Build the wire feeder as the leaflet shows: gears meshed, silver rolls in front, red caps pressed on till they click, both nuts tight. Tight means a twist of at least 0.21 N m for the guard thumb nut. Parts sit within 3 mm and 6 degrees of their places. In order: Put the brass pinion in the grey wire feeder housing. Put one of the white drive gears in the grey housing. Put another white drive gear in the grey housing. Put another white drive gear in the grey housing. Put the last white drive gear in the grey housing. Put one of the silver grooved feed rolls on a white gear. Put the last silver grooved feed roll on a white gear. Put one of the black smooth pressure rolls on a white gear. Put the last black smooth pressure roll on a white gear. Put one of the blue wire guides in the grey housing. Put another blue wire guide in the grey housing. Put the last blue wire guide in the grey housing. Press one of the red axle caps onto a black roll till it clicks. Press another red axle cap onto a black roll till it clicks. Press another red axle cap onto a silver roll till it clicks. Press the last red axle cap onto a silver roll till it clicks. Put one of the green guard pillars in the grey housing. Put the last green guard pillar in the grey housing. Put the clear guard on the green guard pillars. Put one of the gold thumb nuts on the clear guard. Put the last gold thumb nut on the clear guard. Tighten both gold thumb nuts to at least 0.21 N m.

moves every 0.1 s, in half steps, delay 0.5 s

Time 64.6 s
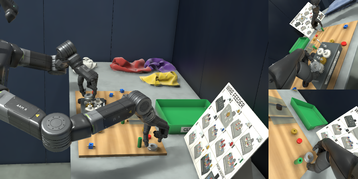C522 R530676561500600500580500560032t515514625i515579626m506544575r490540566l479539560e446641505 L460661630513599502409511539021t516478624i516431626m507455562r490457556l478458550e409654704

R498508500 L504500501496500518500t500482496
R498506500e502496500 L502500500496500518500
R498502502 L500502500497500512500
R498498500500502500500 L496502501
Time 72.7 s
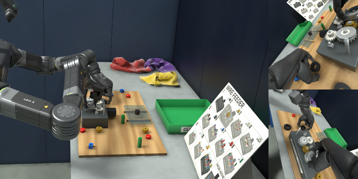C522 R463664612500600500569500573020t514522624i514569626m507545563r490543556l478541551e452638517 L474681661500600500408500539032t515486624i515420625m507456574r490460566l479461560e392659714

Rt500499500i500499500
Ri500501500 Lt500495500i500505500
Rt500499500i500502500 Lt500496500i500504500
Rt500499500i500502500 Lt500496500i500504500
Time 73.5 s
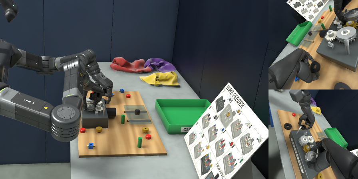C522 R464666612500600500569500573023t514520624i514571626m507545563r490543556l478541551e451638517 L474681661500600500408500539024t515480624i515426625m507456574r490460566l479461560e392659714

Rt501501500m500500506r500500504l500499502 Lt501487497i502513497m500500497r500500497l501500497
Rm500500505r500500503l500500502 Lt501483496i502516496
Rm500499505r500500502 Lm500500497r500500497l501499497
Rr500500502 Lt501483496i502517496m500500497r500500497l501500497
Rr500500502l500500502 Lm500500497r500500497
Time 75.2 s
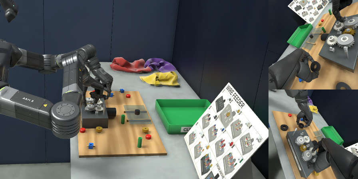C522 R465659605500600500577500564023t515520624i515574625m507543574r490541566l479539559e450633512 L474670660500600500409500542019t515477624i515430625m507456564r490459557l479460552e398654713

R508522395498536502500t500504499i500497500 L495480401500508500500
R507530399500536502500t501509498i501492499m500500498r500500498l500500498 L495490399500508500500
R508540414500534500500t500501500i499500500m500501500r500499500l500500501 L495500407500506500500
R506548436498534500500t499497501l500500501 L494510421498506500500
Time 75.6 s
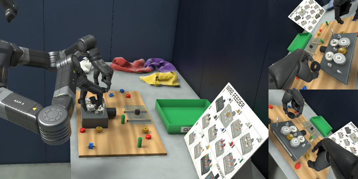C522 R467657584500600501591500542018t515523624i515571625m507543574r490541566l479539559e442633495 L474657644500600500411500547019t515477624i515430625m507455562r490458556l478458551e411649705

R502550462498532500500t499494501i499504501m500500502r500500501l500500501e483512486 L496518444498506500500
R499544485498526500500m500500501e498512500 L496526471498506500500
R498530498498516500500 L498522489
R497514503 L498510498500502498500
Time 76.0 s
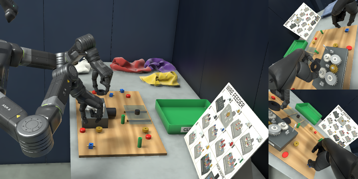C522 R470662562500600501598500518009t516530623i516565624m506543573r490541565l479539558e430634481 L474654623500600500414499551019t515477624i515430625m507455562r490458556l478458551e422648692

R498502502500502500500
L496498501
hold
hold
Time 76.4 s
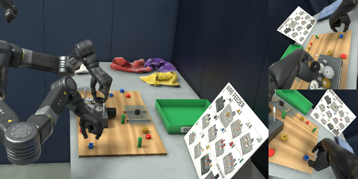C522 R471672555500600500600500497016t515525624i515569625m506544574r490540566l479539560e428637479 L473659613499600500416500554019t515477624i515430625m507455562r490458556l478458551e423651687

hold
hold
R497496503 L499498504
hold
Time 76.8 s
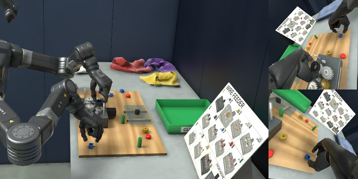C522 R471673555500600500600500496016t515525624i515569625m506544574r490540566l479539560e428637480 L473660613500600501416500555019t515477624i515430625m507455562r490458556l478458551e423651687

hold
hold
L499496504499500504500
L501498504497500514500
L505500503496500520500
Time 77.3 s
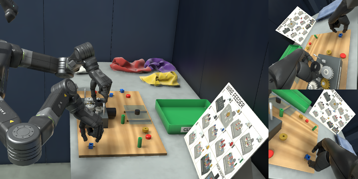C522 R471673555500600500600500496016t515525624i515569625m506544574r490540566l479539560e428637480 L473660613500600500416500555019t515477624i515430625m507455562r490458556l478458551e423651687

L503504503496500518500
L502504502497500512500
L500506502499500506500
L498506502
L492504500
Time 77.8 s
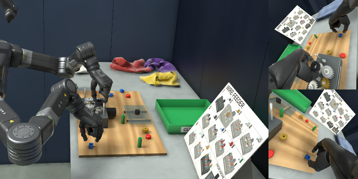C522 R471673555500600500600500496016t515525624i515569625m506544574r490540566l479539560e428637480 L473660614494600499417495555019t515477624i515430625m507455562r490458556l478458551e424650686

L490500500501500496500
L492498500502500490500
L492500500503500484500
L492500500502500480500
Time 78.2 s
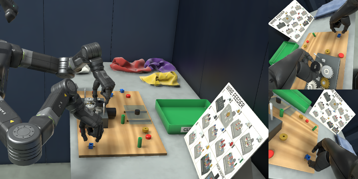C522 R471673555500600500600500496016t515525624i515569625m506544574r490540566l479539560e428637480 L474662614486599498417490555019t515477624i515430625m507455562r490458556l478458551e424651686

L494500501502500482500
L497502503
L500506502
R500498502 L500508502
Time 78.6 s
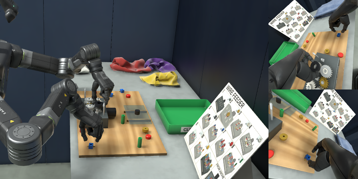C522 R471673555500600500600500496016t515525624i515569625m506544574r490540566l479539560e428637480 L473662613491600499417493555019t515477624i515429625m507455562r490458556l478458551e423652687

L500508502
L498508502
L498506502
hold
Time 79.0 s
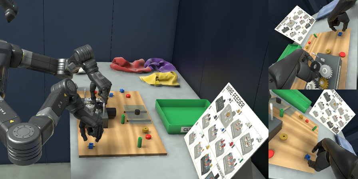C522 R471673555500600500600500496016t515525624i515569625m506544574r490540566l479539560e428637480 L473663613500600500416500555019t515477624i515429625m507455562r490458556l478458551e422653688

hold
Lt502487497i501513497r500499500
Lt501495499i501505499
Lt500501500i500499500r500501500
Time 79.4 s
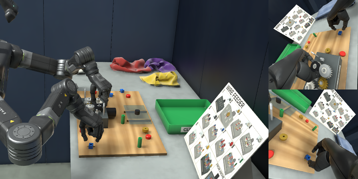C522 R471673555500600500600500496016t515525624i515569625m506544574r490540566l479539560e428637480 L473665613500600500416500555019t515477624i515429625m507455562r490458556l478458551e421654688

Lr500501500
Lt500502500i500498500
Lt500502500i500498500
Lt500505500i500496500m500500501r500500501l500500501
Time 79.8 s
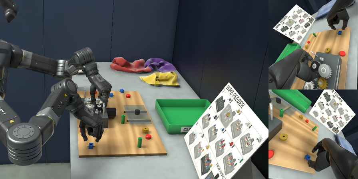C522 R471673555500600500600500496016t515525624i515569625m506544574r490540566l479539560e428637480 L473666613500600500416500555020t515477624i515429625m507455562r490458556l478458551e421654688

Lm500501506r500500503l500502504
Lt500503500m500500507r500501503l500501503
Li500499500m500500507r500501507l501502505
Lm500500506r500501505l501500503
Lr500500504l500500503
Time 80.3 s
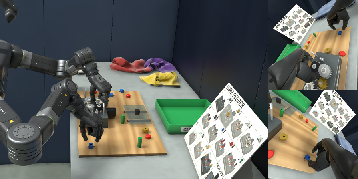C522 R471673555500600500600500496016t515525624i515569625m506544574r490540566l479539560e428637480 L473666613500600500416500555025t515481624i515426625m507455562r490458556l478458551e421654689

L498496502m499501503r500500502l500500502
L498480502r500500502
L495458505t500502500i500497500m500500501r500500502
L487442522l500500501
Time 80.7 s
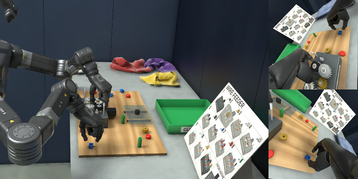C522 R471673555500600500600500496016t515525624i515569625m506544574r490540566l479539560e428637480 L473666613500600500416500555029t515484624i515423625m507456571r490460563l478460556e421654689

L477434542i500498500
L465444570
L454458590
L448480601l501501501e440494581
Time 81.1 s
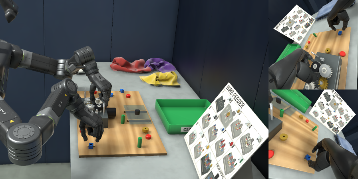C522 R471673555500600500600500496016t515525624i515569625m506544574r490540566l479539560e428637480 L473662614500600500416500555029t515484624i515423625m506457574r490460565l478460558e422653688

L445496605
L445514605
L448530599
L454550590
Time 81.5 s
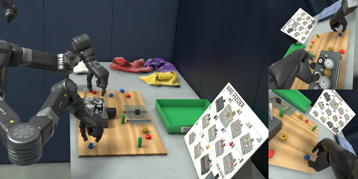C522 R471673555500600500600500496016t515525624i515569625m506544574r490540566l479539560e428637480 L466651626501600500416501555032t515485624i515421625m506456574r490460566l478460559e418648697

L458566581
L469574559
L480572537
L491560514
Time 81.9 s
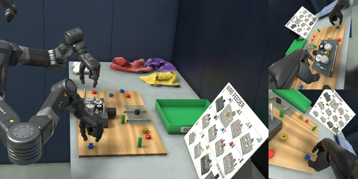C522 R471673556500600500600500496016t515525624i515569625m506544574r490540566l479539560e428637480 L456653647501600500416501555032t515486624i515421625m506456574r490460566l479461560e400650714

L495546505
R498498500 L498526500
hold
hold
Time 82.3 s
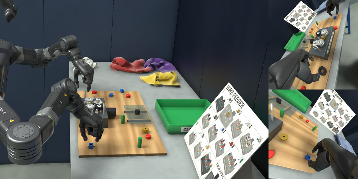C522 R471673556500600500600500496016t515525624i515569625m506544574r490540566l479539560e428637480 L449667659500600500416500555032t515486624i515421625m506456574r490460566l479461560e380653723

L498498500
hold
L498504500
L500514498
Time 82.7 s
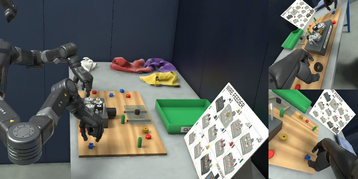C522 R471673556500600500600500496016t515525624i515569625m506544574r490540566l479539560e428637480 L449674660500600500416500555032t515486624i515421625m506456574r490460566l479461560e376655723

L500526498
L498530500
L498524500
hold
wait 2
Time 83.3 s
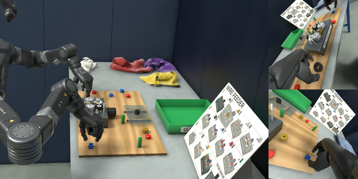C522 R471673556500600500600500496016t515525624i515569625m506544574r490540566l479539560e428637480 L449676660500600500416500555032t515486624i515421625m506456574r490460566l479461560e375656723

Lt500495500i500505500
hold
Lt500495500i500505500
Lt500496500i500505500
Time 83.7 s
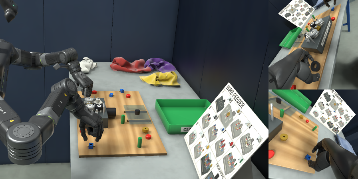C522 R471673556500600500600500496016t515525624i515569625m506544574r490540566l479539560e428637480 L449681660500600500416500555032t515486624i515421625m506456574r490460566l479461560e374657723

Lt500496500i500505500
Li500505500
Lt500496500i500499500
Lt500496499i501505499
Lt501489498i502512498m500500497r500500497l500500498
Lt501484496i502519495l501500497
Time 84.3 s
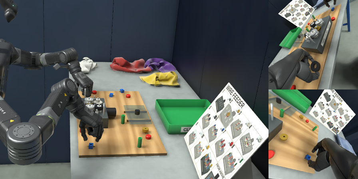C522 R471673556500600500600500496016t515525624i515569625m506544574r490540566l479539560e428637480 L449681660500600500416500555021t515479624i515428626m507457574r490460566l479461560e374657723

Lm500500497r500500497
Lt501483496m500500497r500500497l501499497
L498490500m500500497r500500497
L498472500500502500500m500500497r500500497l500500498
L500450498500504500500m500500497r500500497l500500498
L503432495500506500500
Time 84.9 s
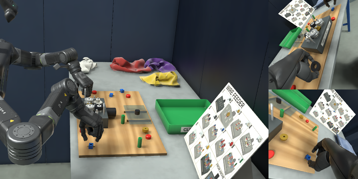C522 R471673556500600500600500496016t515525624i515569625m506544574r490540566l479539560e428637480 L449681660500600500416500555019t515477624i515430625m507456572r490460564l479461557e374657723

L507418487500506500500t502482496m500500497r500499497l500499498
L513410478500506500500
L522408466500508500500m500500497l500499498
L532416454500508500500t501482496m500499498r499499499
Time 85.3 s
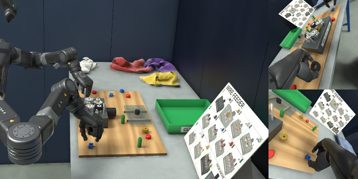C522 R471673556500600500600500496016t515525624i515569625m506544574r490540566l479539560e428637480 L449677660500600500417500556019t515478624i515430625m507456568r490460560l479461555e376655723

L539432441500506500500
L548450430500506500500
L551470425500506500500r500499499l500499499
L553496423500508498500
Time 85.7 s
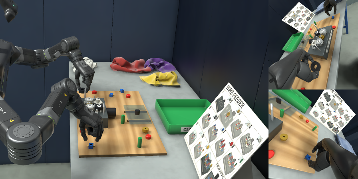C522 R471673556500600500600500496016t515525624i515569625m506544574r490540566l479539560e428637480 L451661657500600500419500559019t515478624i515430625m507456565r491459557l479460552e389651720

L548520430500508498500
L533540450500506498500
L518548471500506498500
L507544487
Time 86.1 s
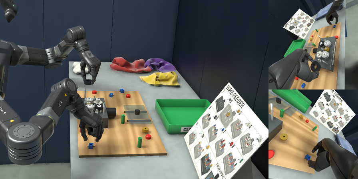C522 R471673556500600500600500496016t515525624i515569625m506544574r490540566l479539560e428637480 L460649644500600500422500563019t515477624i515430625m507455563r490458557l478459551e408647709

L502530498498504500500
L500514502
hold
hold
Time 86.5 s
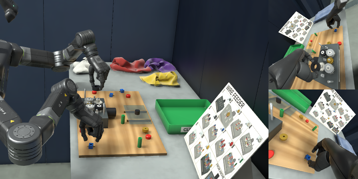C522 R471673555500600500600500496016t515525624i515569625m506544574r490540566l479539560e428637480 L469654632500600501426499567019t515477624i515430625m507455563r490458556l478458551e415650700

hold
R498500502 L500498502499500504500
R498504502500502500500 L503500503497500512500
R498506502 L505500503498500518500
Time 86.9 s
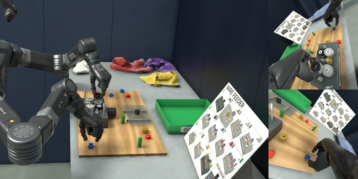C522 R471673556500600500600500496016t515525624i515569625m506544574r490540566l479539560e428637480 L470660631500600500427500569020t515477624i515430625m507455563r490458556l478458551e413652700

R498508502 L505504503498500518500
R498508502 L502506500497500514500
R498508502 L500506500
R498508502 L496504501500500502500
R498508502 L492504500
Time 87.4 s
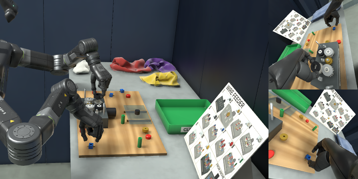C522 R471674556500600500600500495016t515525624i515569625m506544574r490540566l479539560e428638480 L471660631495600499427497569019t515477624i515430625m507455563r490458556l478458551e415652699

R498508500 L490502500501500496500
R498508500 L492500500502500490500
R498508500 L492500500501500484500
R498506502 L492500500502500480500
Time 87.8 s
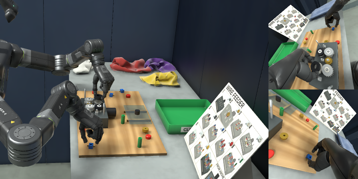C522 R471676556500600500600500495016t515525624i515569625m506544574r490540566l479539560e428639480 L471661631487599497428492569019t515477624i515430625m507455563r490458556l478458551e416652698

R498506502 L494500501502500482500
L498502502
L500506500
L500508500
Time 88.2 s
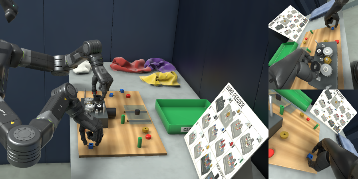C522 R471678556500600500600500495016t515525624i515569625m506544574r490540566l479539560e428640480 L470662631491600499427494569019t515477624i514430625m507455563r490458556l478458551e414653700

L500508500
L498508502
L498506502
hold
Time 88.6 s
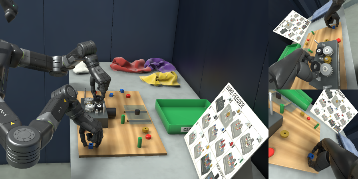C522 R470680556500600500600500495016t515525624i515569625m506544574r490540566l479539560e428640480 L470663631500600500427500568019t515477624i514430625m507455563r490458556l478458551e412655701

hold
hold
hold
hold
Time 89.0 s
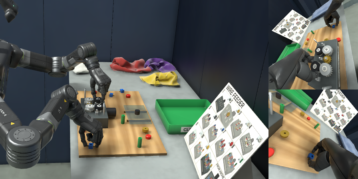C522 R471680556500600500600500495016t515525624i515569625m506544574r490540566l479539560e428640480 L470665631500600500427500569019t515477624i514430625m507455563r490458556l478458551e411656701

L498498500
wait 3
Rt500505500i500495500 L498500500t501490498i502509498
Lt500499500i500501500
Ri500495500 Lt500501500i500499500
Rt500503500i500495500 Lt500502500i499499500
Rt500503500i500495500 Lt500502500i500498500
Rt500503500i501494500 Lt500502500i500498500
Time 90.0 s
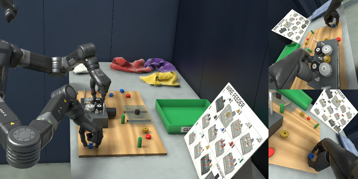C522 R471680556500600500600500495015t515526624i515568625m506544574r490540566l479539560e428640480 L470666631500600500427500568019t515477624i515430625m507455563r490458556l478458551e411656701

Rt500503500i501494500 Lt500505500i500495500m500501504r500502502l500501501
Rt500501500i500497499 Lt501504500m500501507r500502506l501502505
Rt501508498i501492497m500500498r500500499l500500499 Li501497500m500502507r500500505l500502504
Rt501515495i502486494m500500497r500500497l501500497 Lm500500506r500500504l500500505
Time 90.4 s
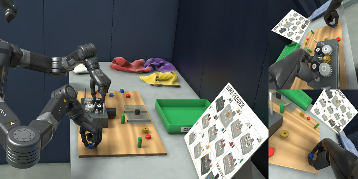C522 R471680556500600500600500495007t515531624i515561626m506544574r490540566l479539560e428640480 L470666631500600500427500569023t514480624i514428625m507455563r490458556l478458551e411656701

Rt502518494i503485494m500500497 Lm500500504r500500502l500501504
Ri503484494m500500497r500500497 Lr500500502l501501504
Rm500500497r500500497l501500498 Lm499500502r500500502
Rm500500497l501500498 Lr500500502
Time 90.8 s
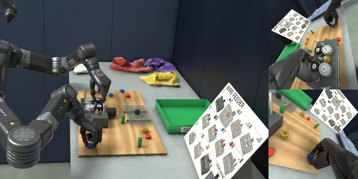C522 R471680556500600500600500495005t515531624i516558625m506544574r490540566l478539559e428640480 L470666631500600500427500569028t515483624i514423625m507457569r490459560l478460554e411656701

R498488502500492500500m500500497r500500497l500500498 L497488503500498500500r500500502l500500501
R497470503500474498500m500500497r500500497l500500498 L499470506500494500500r500500502
R499450514500452498500 L505462524500488500500t500495500i500504500r500501502
R499434533500434500500m500500497r500501498l500501498 L513470554500480500500
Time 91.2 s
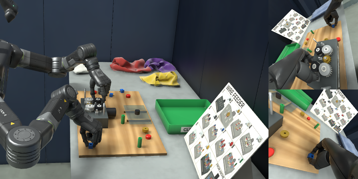C522 R471680556500600500600500495003t515533624i517558625m506544570r490540562l479539556e428640480 L470666631500600500427500569029t515483624i515423625m506457573r490459563l479461559e411656701

R500432557500424500500 L520488586500476500500i500504500
R501434582500420500500 L526502606500472500500t500496500i500504500
R501444598500418500500m500501498r499501499l500501499e554486546 L529512613500472500500t500496500i500504500
R502454605500418500500e563488560 L529516615500472500500i500504500
